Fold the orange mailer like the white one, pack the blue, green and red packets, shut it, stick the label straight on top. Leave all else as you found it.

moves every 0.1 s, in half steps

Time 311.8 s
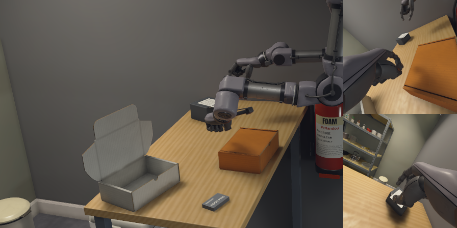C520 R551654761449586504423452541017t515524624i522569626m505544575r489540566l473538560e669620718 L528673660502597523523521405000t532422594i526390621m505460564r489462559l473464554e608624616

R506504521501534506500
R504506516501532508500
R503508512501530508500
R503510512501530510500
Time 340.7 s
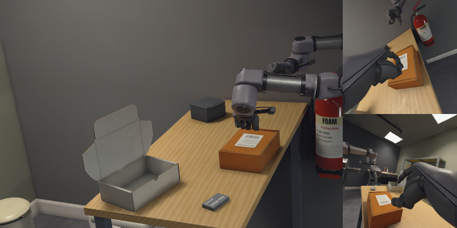C520 R586650718465562429429434478028t515517625i523576626m505543574r489540566l473538559e695616747 L550667640502599515486515402000t532422594i526390621m505460564r489462559l473464554e621615605

hold
hold
hold
L498500502
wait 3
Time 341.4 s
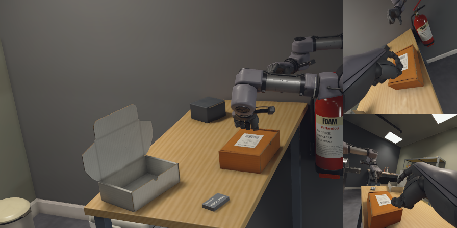C520 R586650718465562429429434478028t515517625i523576626m505543574r489540566l473538559e695616747 L549667641502599515486515402000t532422594i526390621m505460564r489462559l473464554e621615605

hold
hold
hold
hold
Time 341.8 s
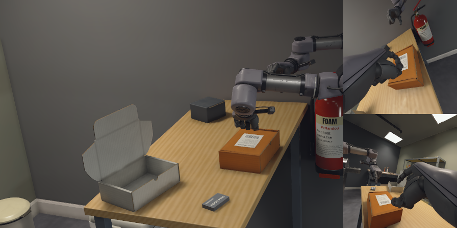C520 R586650718465562429429434478028t515517625i523576626m505543574r489540566l473538559e695616747 L549667641502599515486515402000t532422594i526390621m505460564r489462559l473464554e621615605

hold
hold
hold
hold
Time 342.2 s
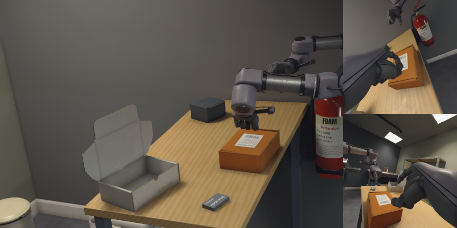C520 R586650718465562429429434478028t515517625i523576626m505543574r489540566l473538559e695616747 L549667641502599515486515402000t532422594i526390621m505460564r489462559l473464554e621615605

done
